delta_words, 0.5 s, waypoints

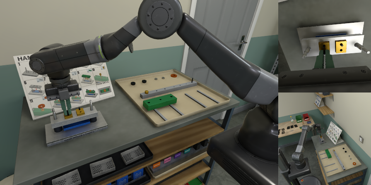R -275 394 550, 0 100 -1, 88 0 47, 4. Base. Camera 499, 1 48 88, 100 -3 0

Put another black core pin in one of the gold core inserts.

R right 1 down 7 tipaway 0 open 10 B500500500
